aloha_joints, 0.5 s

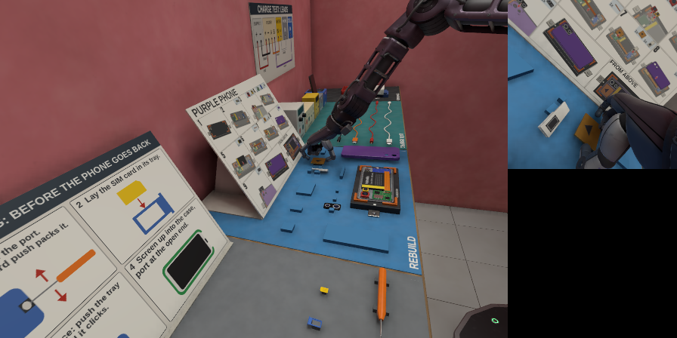R joints 18 104 -79 84 32 -14 111, 235 -666 810, 0 -1 -100, 50 -87 1, 31, tips 12 9 91, 13 69 91, 5 36 63, -8 34 56, -18 33 50. Torso joints 637. Base. Camera 828 -134 1201, -49 -75 -45, -79 60 -12
[0.308, 1.815, -1.385, 1.462, 0.563, -0.243, 1.939, 0.38, 0.012, 0.009, 0.091, 0.013, 0.069, 0.091, 0.005, 0.036, 0.063, -0.008, 0.034, 0.056, -0.018, 0.033, 0.050, 0.637, 0.000, 0.000, 0.000]

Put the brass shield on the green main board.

[0.308, 1.815, -1.385, 1.462, 0.564, -0.245, 1.939, 0.27, 0.014, 0.016, 0.090, 0.014, 0.061, 0.091, 0.005, 0.036, 0.062, -0.008, 0.034, 0.056, -0.018, 0.033, 0.049, 0.637, 0.000, 0.000, 0.000]
